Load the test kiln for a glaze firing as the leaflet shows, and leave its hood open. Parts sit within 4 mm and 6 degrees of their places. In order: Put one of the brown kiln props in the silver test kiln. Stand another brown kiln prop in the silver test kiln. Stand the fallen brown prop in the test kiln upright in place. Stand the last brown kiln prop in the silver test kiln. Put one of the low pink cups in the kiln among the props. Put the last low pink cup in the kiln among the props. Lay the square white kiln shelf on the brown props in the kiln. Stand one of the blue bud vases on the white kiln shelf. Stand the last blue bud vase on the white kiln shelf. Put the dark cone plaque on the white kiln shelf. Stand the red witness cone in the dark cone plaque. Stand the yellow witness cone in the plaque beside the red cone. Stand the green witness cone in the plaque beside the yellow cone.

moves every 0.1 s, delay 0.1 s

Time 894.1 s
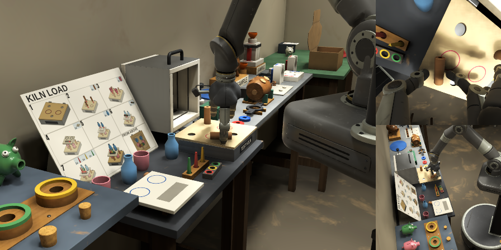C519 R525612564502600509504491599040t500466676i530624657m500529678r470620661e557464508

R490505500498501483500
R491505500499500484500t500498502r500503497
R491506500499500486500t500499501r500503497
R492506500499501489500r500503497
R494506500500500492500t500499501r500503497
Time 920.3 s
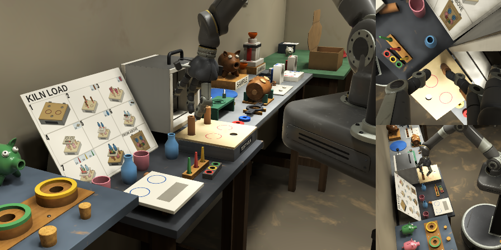C519 R504595569481598499466495594034t500470676i530622659m500528678r470625656e565466513

R514500456500517495500e491474469
R510502454499517495500
R506504453499517495500
R500506454499517495500
R493507456499516495500
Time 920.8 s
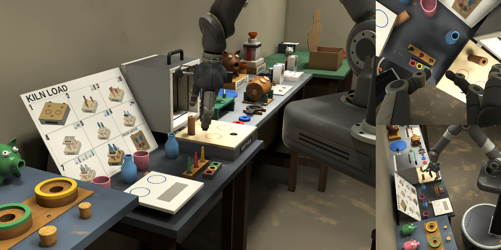C519 R510596544490599503498496600034t500470676i530622659m500527678r470625656e560452497

R484509459499516495500
R476510462498517495500
R469511468498517495500
R464512473498517495500
R460513478497517495500
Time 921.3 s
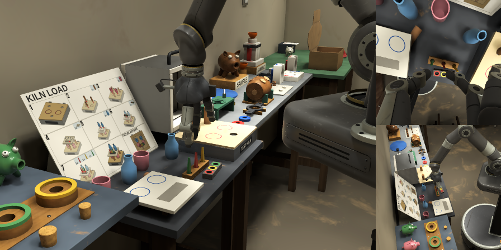C519 R496602523501600502534498594034t500470676i530622659m500527678r470625656e540454482

R458514482497517496500
R459515486498517497500
R461517489498516497500
R467519492497514498500
R476520495497512499500
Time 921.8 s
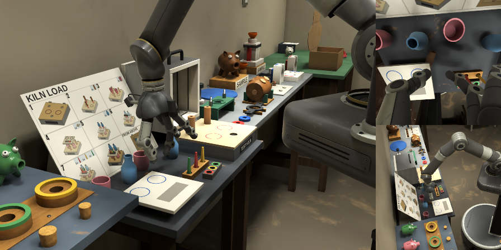C519 R476610515508600496559499580034t500470676i530622659m500527678r470625656e524465479

R488516498499507499500
R496512499500503500500
R500507499
R501504501e502501505
R500501501
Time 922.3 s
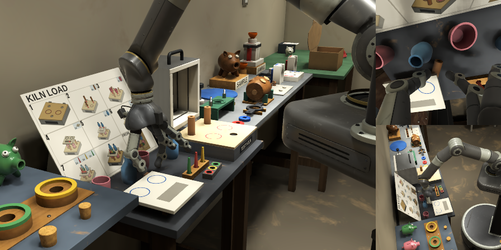C519 R471617514508599493567499574034t500470676i530622659m500527678r470625656e518474480

hold
hold
hold
R500504500
R499508500
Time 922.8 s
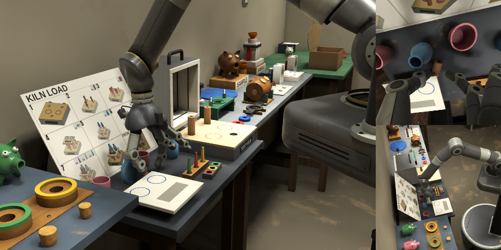C519 R471617514508599493567499574034t500470676i530622659m500527678r470625656e518474481

R498513500
R498515501500499501500
R500513500
R501509500
R500505500
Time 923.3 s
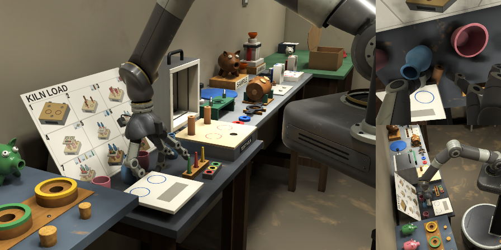C519 R470624514508599493566500575034t500470676i530622659m500527678r470625656e516478483

R500503500
hold
hold
Rt500504500i500503498m500496500
Rt500505500m500495500
Rt500505500m500495500
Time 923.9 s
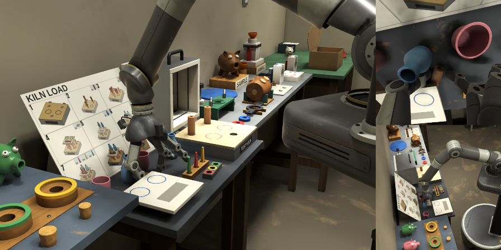C519 R470625514507599493566500575032t500471676i530623659m500527678r470625656e516479483

Rt500505500m500495500
Rt500505500m500495500
Rt500501499m500498499r500499501
Rt500503498i500496503m500494497r500496504
Rt500505498i500493506m500491496r500493506
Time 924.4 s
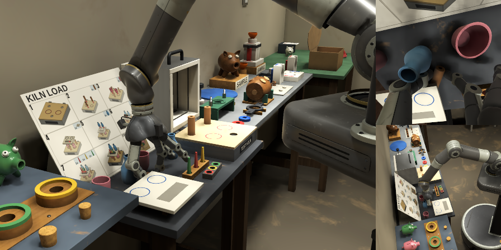C519 R470625514507599493566500575023t500476676i530624657m500522678r470625657e516479483

Ri500492506r500493506
Ri500492506m500492498r500492506
Ri500492506r500492506
Ri500492505r500492506
Ri500492505r500492505
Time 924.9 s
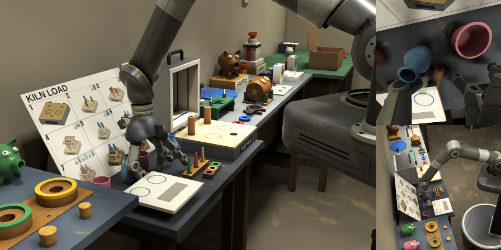C519 R470625514507599493566500575021t500476676i530614665m500521678r470615665e516479483

Rt500506498i500492505r500492505
Ri500492505r500492505
Ri500492504r500492505
Ri500492504r500493504
R500500501500499500500i500493504r500496502
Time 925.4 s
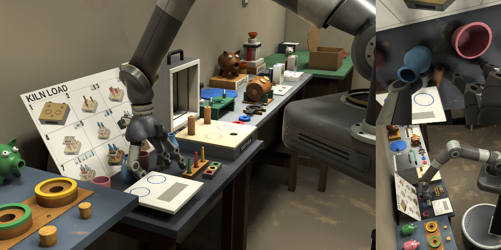C519 R470625514507599493566500575021t500476675i530602672m500521678r470603673e516479483

R500500502500498500500
R500500503500496500500i500497502r500498500
R500499504500495500500
R500499505500494500500r500497501
R500500505500493500500
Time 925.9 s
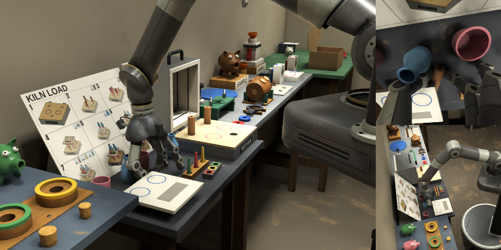C519 R470625516508599494562500578021t500476675i530595676m500521678r470597675e516480484

R500500506500492500500
R500500506500492500500
R500500505500492500500
R500500504500493500500
R499500503500495500500
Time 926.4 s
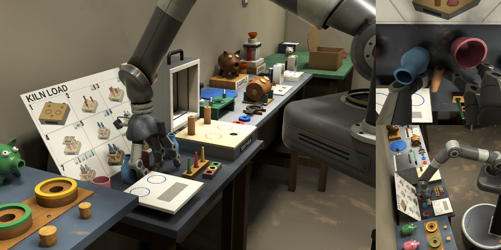C519 R470625519509599495550500587021t500476675i530595676m500521678r470596676e516481486

R499500503500496500500
hold
R501500501500499500500
R501500501500499500500
hold
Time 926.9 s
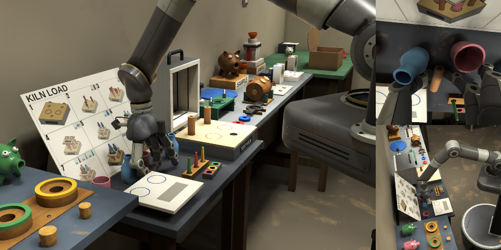C519 R470625520509599495544500590021t500476675i530595676m500521678r470596676e516481487

hold
hold
R500499500t500503499m500496499
Rt500499500m500499500
Rt500498500m500501500
Rt500497500m500503500
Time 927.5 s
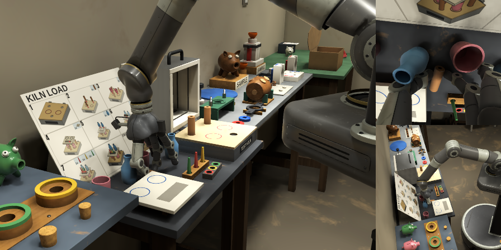C519 R470625520509599495543500590022t500476675i530595676m500521678r470596676e516481487

Rt500496500m500504500
Rt500497500
Ri500512493m500503500r500512494
Ri500517491r500519489
Ri500517490r500522486
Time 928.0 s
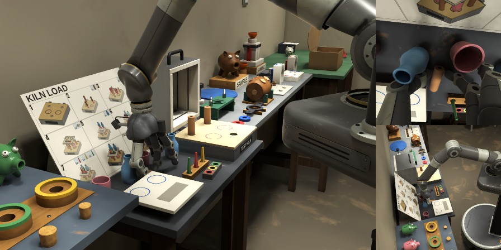C519 R470625520509599495543500590030t500472676i530597676m500525678r470598675e516481487

Ri500516489m500501500r500516489
R501500500i500513490r500511491
R501500500500502500500i500511492r500507495
R502500499500504501500
R503500498500506501500i500503498
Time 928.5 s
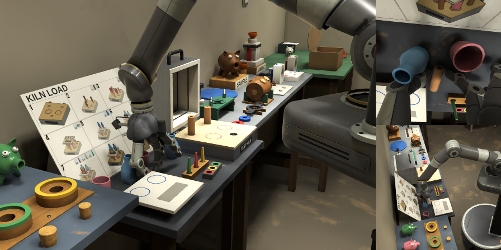C519 R470625520509599495545500589032t500471676i530622659m500527678r470622659e516481487

R504500498500508500500r500501499
R504500498500510500500
R504500498501508501500
R503500499501506501500
R502500499500504500500
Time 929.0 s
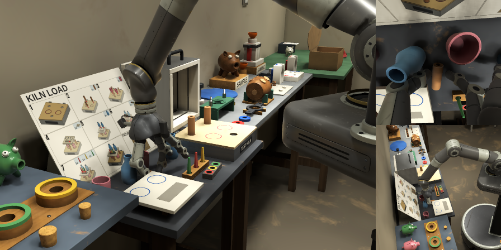C519 R472625519507600495558500581032t500471676i530624657m500527678r470624657e517479485

hold
hold
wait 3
Rt500504500m500495500
R500500499
Rt500504500m500495500
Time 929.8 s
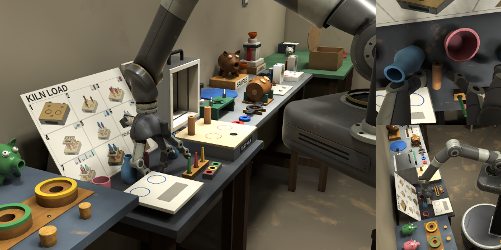C519 R472625519507600495560500580031t500472676i530624657m500526678r470624657e517479485

Rt500504500m500495500
Rt500504500m500496500
Rt500499500m500499500
Rt500502499i500499501m500495498r500499501
Rt500505498i500493505m500491496r500494505
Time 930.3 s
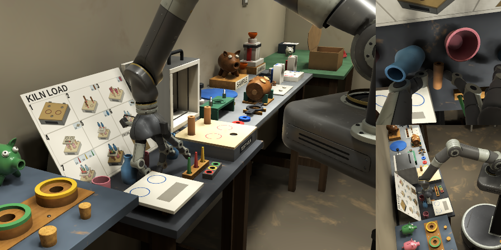C519 R472625519507600495560500580022t500475676i530624657m500521679r470624657e517479485

Rt500508498i500493506m500488496r500493506
R501495501501500502500i500492506r500492506
R501489501503500504500t500508498i500492506r500492506
R501480501505501506500i500492506r500492506
R502475501507501508500i500492505r500492505
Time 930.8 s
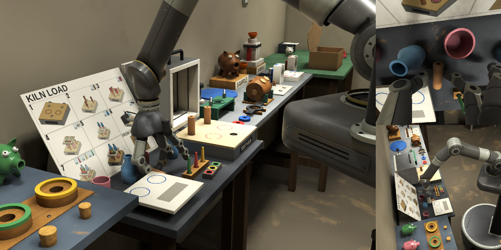C519 R472622519503600498560500580020t500476676i530614665m500520678r470614665e519476485

R503477501509502511500i500492505r500492505
R505481501511503513500i500492505r500492505
R505483501512504513500i500492505r500492505
R505483501512504513500i500492504r500492505
R505484501512504513500i500493503r500492504
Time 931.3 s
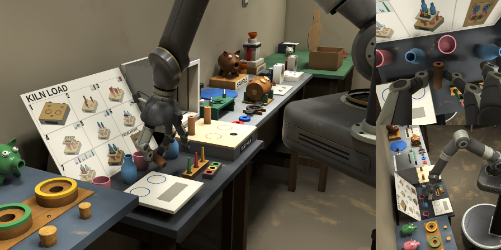C519 R474611520481597517564499577020t500477676i530602673m500520678r470602673e527461476

R505484501512504513500
R505486502512504514500i500496502
R505487502513503514500
R507489504513503513500e496499486
R508489505513504513500e493503490
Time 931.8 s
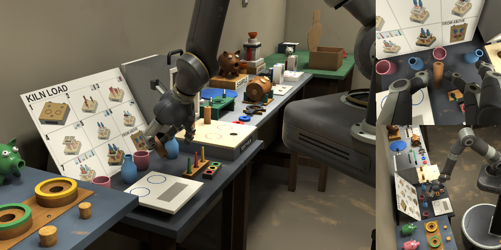C519 R477602521460582540570499572020t500477676i530595676m500520678r470596676e531454468

R514487510513506512500e492504493
R521486517513507510500e492506495
R530490525514509509500
R536495531514510508500
R538497535514510508500
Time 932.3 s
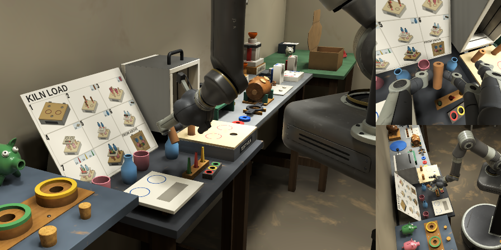C519 R488595531452560564579497561020t500477676i530594677m500520678r470596676e527457465

R540497535514511508500e479530518
R540498535514511508500e477534519
R539498535515511507500
R539498535515511507500
R539499535514511508500
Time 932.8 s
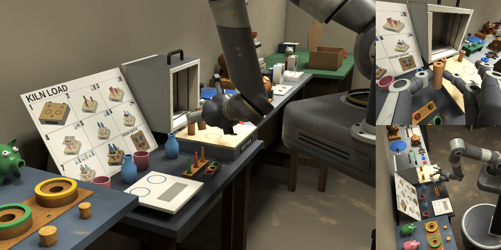C519 R510593550460534585590496544020t500477676i530594677m500520678r470596676e517472475

R538500535514510508500
R536503533513510507500
R531510528510507505500
R525515523506504504500
R521520518503502502500
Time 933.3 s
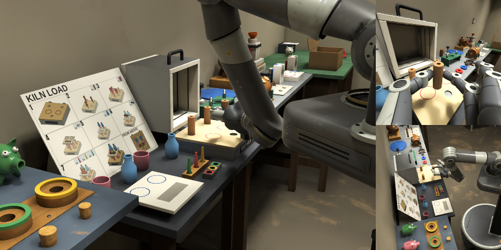C519 R529595567472511595596499528020t500477676i530594677m500520678r470596676e512494490

R517523514e500531515
R512519510e500523510
R507512507e501515506
R504507504
R502503501
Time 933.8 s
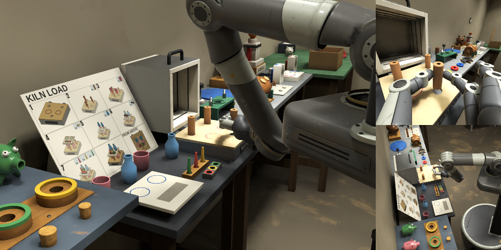C519 R536604574473508596596500527020t500477676i530594677m500520678r470596676e512510497

R501501500
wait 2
R501501500
R501503499
R500505499
R500506500
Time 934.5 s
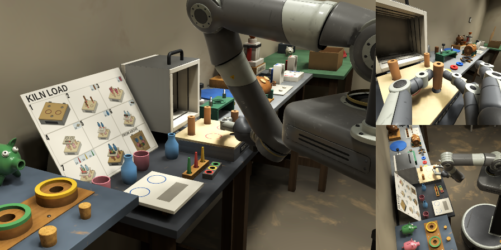C519 R537605574473509596596500527020t500477676i530594677m500520678r470596676e512511498

R500505500
R500504500
R500504500
R500504500
hold
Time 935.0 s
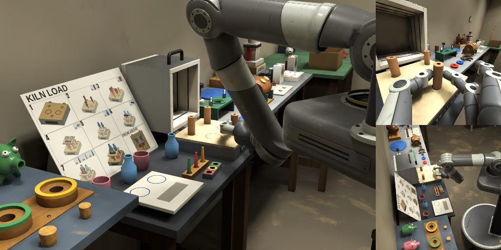C519 R537608574473509596596500527020t500477676i530594677m500520678r470596676e512514498

R500501500
R500501500
hold
hold
hold
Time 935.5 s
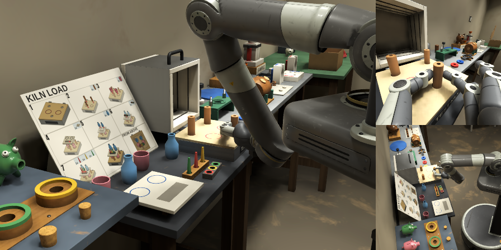C519 R537609574473509596596500527020t500477676i530594677m500520678r470596676e512515499

R500500500
R500501500t500506498m500492498r500499500
Rt500502499m500497499
R500501500t500499500m500501500r500501500
Rt500498500m500502500r500501500
Rt500496500m500503500
Rt500495500m500504500
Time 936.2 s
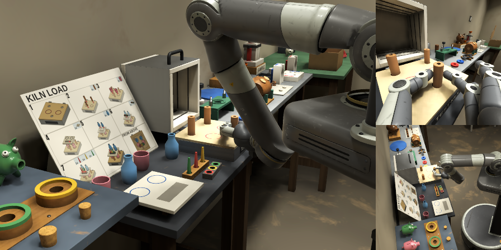C519 R537610574473509596596500527023t500475676i530594677m500522678r470596676e512515499

Rt500496500i500515492m500505500r500514492
Rt500498500i500520489r500517490
Ri500524485r500520487
Ri500516489r500515489
Ri500511491r500512491
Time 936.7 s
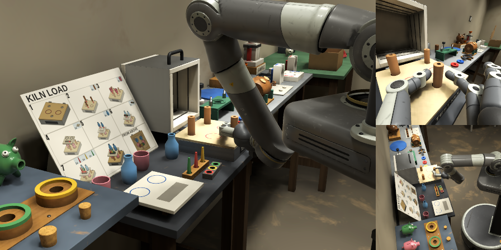C519 R537610574473509596596500527032t500471676i530613667m500527678r470612667e512515499

hold
Ri500503497r500504496
Ri500505496
Rr500501499
hold
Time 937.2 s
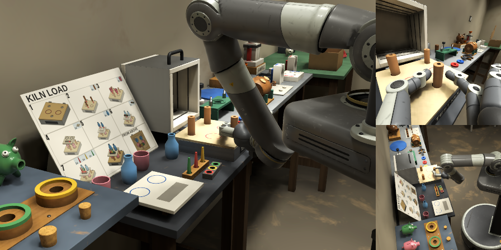C519 R537610574473509596596500527033t500471676i530621660m500527678r470623658e512515499

Ri500501499r500501500
R500499500
R500494500
R500487500500501500500
R500475500
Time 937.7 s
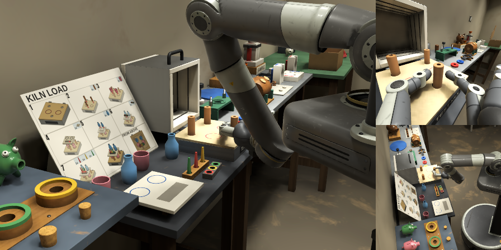C519 R537608574473509596596500527033t500471676i530625657m500527678r470625657e512512498

R500467499499500500500
R498469495494500499500
R493477491489500497500t500496500m500504500
R489483486486500496500t500488500m500512500
R486488483484500496500t500487500m500512500
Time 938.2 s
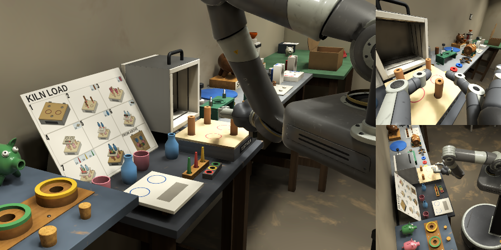C519 R535594572474518595596500527034t500471676i530625657m500528678r470625657e515492493

R485492482483500495500
R484494482482500495500
R484496483482500495500
R483497484482500495500e525460474
R482497485482500495500e524465475
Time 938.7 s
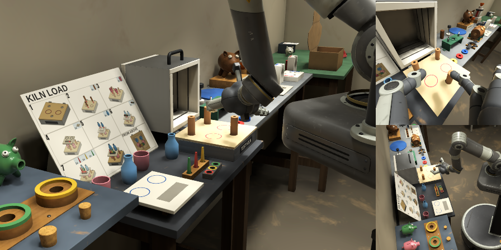C519 R526591561477551583596500526058t500458676i530625657m500540678r470625657e529459476

R482498486482500495500
R481500487481500495500
R480501488481500495500
R479502488482501495500
R479503489482502495500
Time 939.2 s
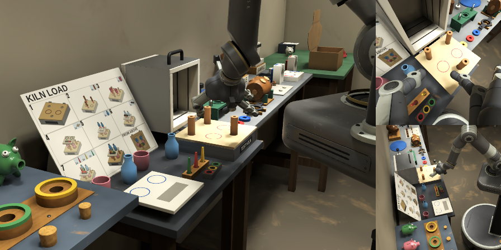C519 R516591554482575564596500527058t500458676i530625657m500540678r470625657e537449469

R479504490482503495500
R479504491482503496500
R478503491482503496500
R479504492482503496500
R478504492482502496500
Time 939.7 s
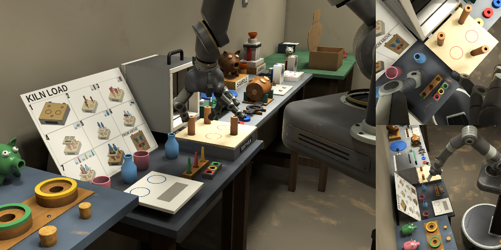C519 R505593548492593536598500522058t500458676i530625657m500540678r470625657e533451465

R478505493482502496500
R478507494482503497500
R476510494483503498500
R467512491489504499500
R457514488495505499500
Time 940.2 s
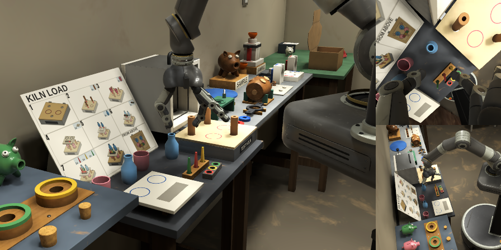C519 R492596543499600504599500517058t500458676i530625657m500540678r470625657e526461474

R451516485498506500500
R452517488500506501500
R459517491500505501500
R468517493500504501500
R481515497
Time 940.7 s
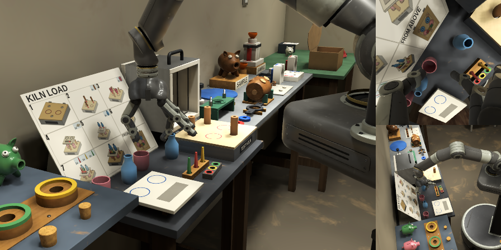C519 R467605537501600499600499507058t500458676i530625657m500540678r470625657e513476473

R493512499500501501500
R500507500
R501504500
hold
hold
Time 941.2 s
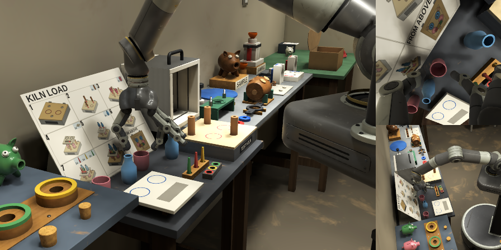C519 R462610536500600499600500504058t500458676i530625657m500540678r470625657e510482473

hold
hold
R500504501501500500500
R500508501
R500512500
R500515500
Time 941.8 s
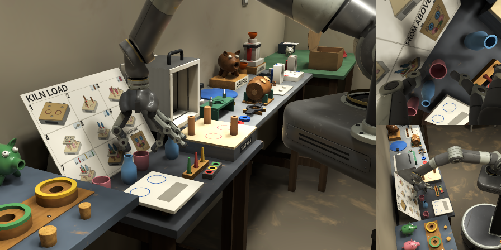C519 R462612536500600500600500505058t500458676i530625657m500540678r470625657e509483474

R500513500
R500508500t500504500m500495500
R501504500t500505500m500494500
R501502500t500505500
R500501500t500505500m500496500
